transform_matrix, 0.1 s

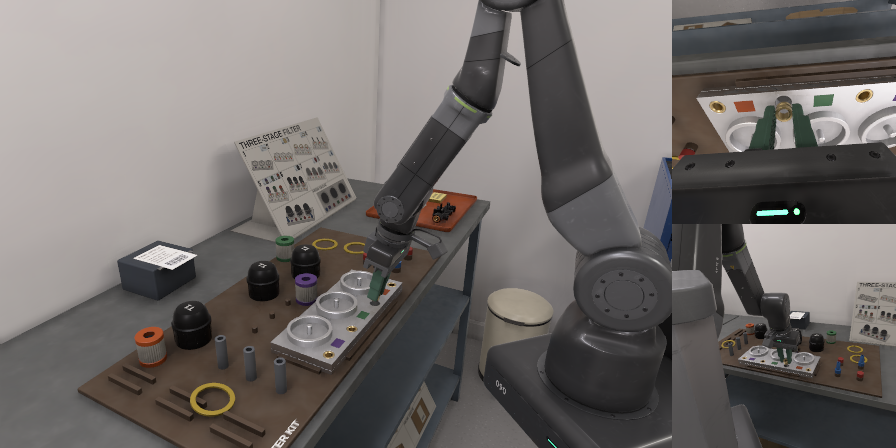R 291 -321 61, 16 -17 -97, 73 69 0, 19. Base. Camera 615 435 543, -28 -88 -38, -95 30 0
matrix: -0.669 0.726 0.162 0.291 0.705 0.688 -0.173 -0.321 -0.237 -0.001 -0.972 0.061; gripper: 0.019
base: 0.000 0.000 0.000

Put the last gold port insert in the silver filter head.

matrix: -0.669 0.726 0.161 0.292 0.705 0.688 -0.173 -0.321 -0.236 -0.002 -0.972 0.057; gripper: 0.010
